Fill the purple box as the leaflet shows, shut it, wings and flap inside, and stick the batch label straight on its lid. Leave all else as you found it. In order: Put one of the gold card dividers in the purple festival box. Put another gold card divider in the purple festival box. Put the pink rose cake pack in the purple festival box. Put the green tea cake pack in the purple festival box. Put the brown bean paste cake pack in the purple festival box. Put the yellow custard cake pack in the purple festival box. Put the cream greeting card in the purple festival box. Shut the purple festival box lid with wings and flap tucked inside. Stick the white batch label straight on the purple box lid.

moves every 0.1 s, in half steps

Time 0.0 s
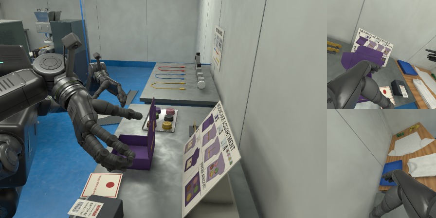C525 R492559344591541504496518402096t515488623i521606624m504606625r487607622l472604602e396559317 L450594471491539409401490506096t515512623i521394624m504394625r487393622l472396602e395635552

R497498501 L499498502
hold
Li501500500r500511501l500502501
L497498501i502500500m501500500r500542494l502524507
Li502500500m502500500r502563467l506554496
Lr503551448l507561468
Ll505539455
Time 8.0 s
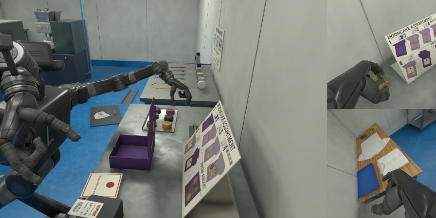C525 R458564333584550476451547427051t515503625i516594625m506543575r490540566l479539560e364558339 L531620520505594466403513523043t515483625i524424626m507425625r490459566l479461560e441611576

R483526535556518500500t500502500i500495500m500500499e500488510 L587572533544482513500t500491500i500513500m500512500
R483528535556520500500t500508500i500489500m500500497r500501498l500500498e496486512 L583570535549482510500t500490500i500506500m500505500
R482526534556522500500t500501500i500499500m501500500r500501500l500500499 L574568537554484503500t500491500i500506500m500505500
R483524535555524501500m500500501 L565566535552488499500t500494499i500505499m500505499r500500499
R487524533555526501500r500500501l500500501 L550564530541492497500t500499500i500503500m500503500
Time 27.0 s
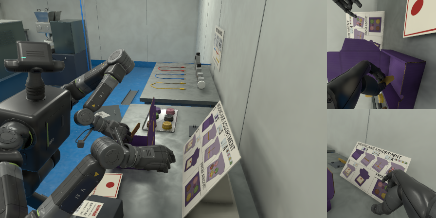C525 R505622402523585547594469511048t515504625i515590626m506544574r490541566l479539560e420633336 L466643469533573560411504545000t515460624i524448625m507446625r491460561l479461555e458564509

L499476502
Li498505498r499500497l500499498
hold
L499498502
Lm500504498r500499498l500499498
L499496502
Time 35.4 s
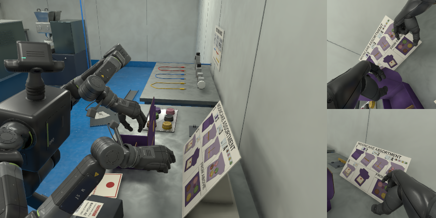C525 R505622402523585547594469511048t515504625i515590626m506544574r490541566l479539560e420633336 L482609441520594528402518511019t515471624i524438625m506436625r490460566l479461559e453558509

L588438488499496502500t500497500i500501500m500501500r500499500e497498486
L606462515499492504500t500494499i500502500m500503500r500499498l500499498
L610484537502492508500t500499500i500499500m500499501r499500500l500500501
L609502561502492511500i500498500m500499500r500500501l500500501
L602512578504494512500m500499501
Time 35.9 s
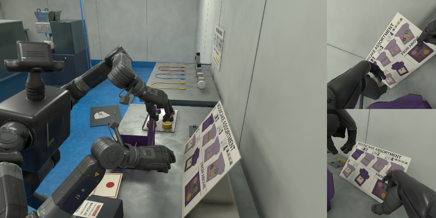C525 R505622402523585547594469511048t515504625i515590626m506544574r490541566l479539560e420633336 L507601445512595529401511505016t515468624i523438625m506436625r490460566l479461559e456561510

L593520591505496513500e520530538
L585524595505498513500t500501500e517528539
L581530602504498512500e518530541
L577532604502498511500
L573536606502498511500
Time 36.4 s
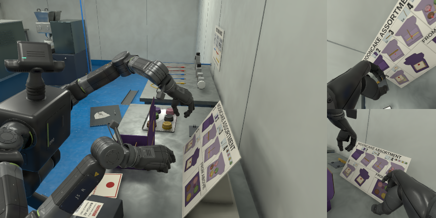C525 R505622402523585547594469511048t515504625i515590626m506544574r490541566l479539560e420633335 L528608469500594533400499503018t515469624i523437625m506437626r490459566l479461560e460569520

L572540608500498510500
L567542607499500509500
L564542608498500506500e508536537
L562542604499502504500e510536528
L561544602498502503500e509536523
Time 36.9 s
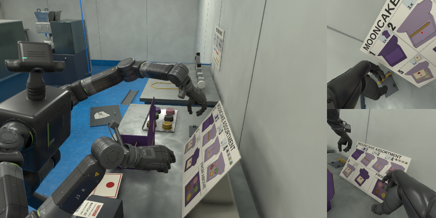C525 R505622402523585547594469511048t515504625i515590626m506544574r490541566l479539560e420633335 L546619495492594533400491502018t515470624i523437625m506437626r490459566l479461560e463579530

L561548602497504501500
L559550601499504497500
L558552599500504493500
L555552596501504491500
L553552592502506489500
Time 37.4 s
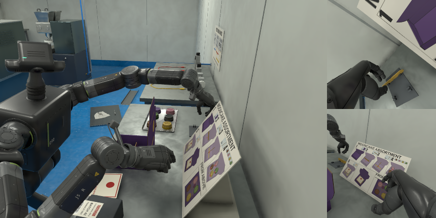C525 R505622402523585547594469511048t515504625i515590626m506544574r490541566l479539560e420633335 L561632521495595532400493506018t515470624i523437625m506437626r490459566l479461560e466590535

L546550585502506489500
L537552567502504489500
L524550546501502491500
L511542522502502494500
L503528509
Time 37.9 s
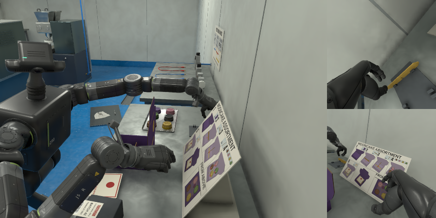C525 R505622402523585547594469511048t515504625i515590626m506544574r490541566l479539560e420633335 L570645536502594534400499509018t515470624i523437625m506437626r490459566l479461560e467600535

L497514501
hold
hold
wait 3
L496496499
hold
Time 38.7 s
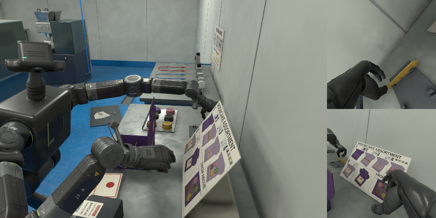C525 R505622402523585547594469511048t515504625i515590626m506544574r490541566l479539560e420633335 L570647536503594534400500509018t515470624i523437625m506437626r490459566l479461560e467601536

hold
hold
L496504502
L496512499
L496524499
L496530499e505510496
